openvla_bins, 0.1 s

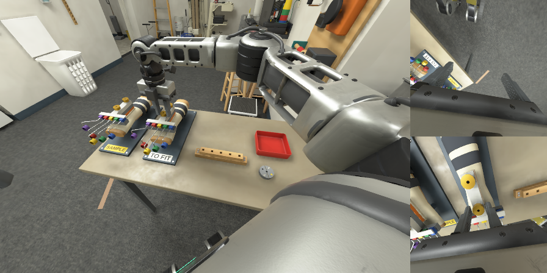R -160 -93 525, 0 68 73, 96 21 -19, 32. L -345 82 174, 0 68 73, -86 37 -35, 110. Base. Head -31 47. Camera 1279, 0 -68 -73

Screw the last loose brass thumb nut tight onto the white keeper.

128 128 128 129 98 96 75 128 128 128 128 128 128 255 128 128 128 128 128
